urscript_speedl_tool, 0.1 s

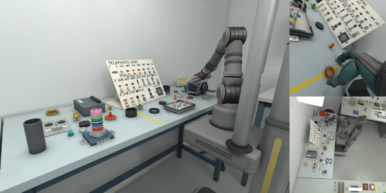R 336 266 1068, -1 100 -1, -94 -1 34, 55, tips 12 5 104, 20 73 105, 5 73 105. Base. Camera 314, 0 27 96, 100 -2 0

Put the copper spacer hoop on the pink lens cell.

speedl(in_tool([-0.001, -0.002, -0.004, -0.02, -0.07, 0.04]), a=5)
rq_move(81)
set_thumb([0.000, 0.000, 0.000])
set_index([0.000, 0.000, 0.000])
set_middle([0.000, 0.000, 0.000])
set_base([0.000, 0.000, 0.00])
